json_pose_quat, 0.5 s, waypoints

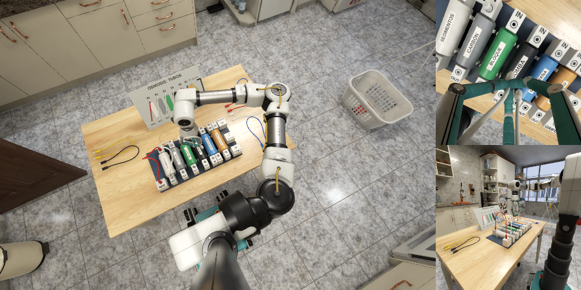R 432 -77 183, -1 1 -100, 1 -100 -1, 2, tips 0 -7 200, 5 2 200, -8 5 201. Base. Camera 46 -32 1121, 32 -16 -93, -44 -90 0
{"arm": {"position": [0.432, -0.077, 0.183], "rotation": [0.004, -1.000, -0.006, 0.006], "gripper": 0.002, "thumb": [0.000, -0.007, 0.200], "index": [0.005, 0.002, 0.200], "middle": [-0.008, 0.005, 0.201]}, "base": [0.000, 0.000, 0.000]}

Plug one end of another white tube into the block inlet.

{"arm": {"position": [0.481, -0.061, 0.181], "rotation": [0.005, -0.922, -0.388, 0.003], "gripper": 0.022, "thumb": [0.000, 0.013, 0.192], "index": [-0.017, -0.010, 0.189], "middle": [0.017, -0.010, 0.189]}}
